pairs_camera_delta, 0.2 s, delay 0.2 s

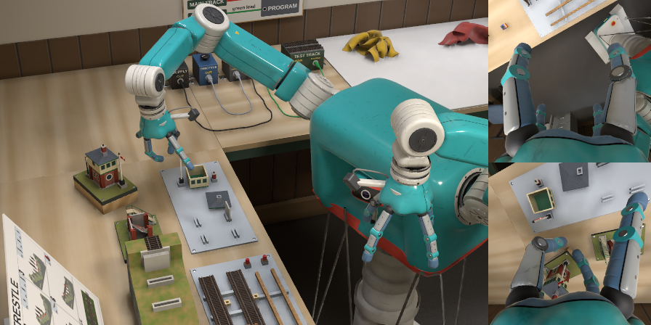R -186 -21 1760, 13 73 67, -69 55 -47, 16, tips 0 -15 123, 91 0 113, 0 15 123, -95 0 110. L 256 125 1231, -1 83 56, -60 -45 66, 126, tips 0 73 123, 73 0 123, 0 -73 123, -73 0 123. Base. Camera 1919, 1 -83 -56

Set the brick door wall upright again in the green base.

R: position x=-31 y=+66 z=-80 rotation rx=+9.5 ry=-22.3 rz=-21.3 grip=+1 thumb thumb_x=+0 thumb_y=+0 thumb_z=+0 index index_x=+7 index_y=+0 index_z=-6 middle middle_x=+0 middle_y=+0 middle_z=+0 ring ring_x=-1 ring_y=+0 ring_z=-1 | L: position x=+0 y=+0 z=+0 | base forward=+0 left=+0 turn_left=+0.0
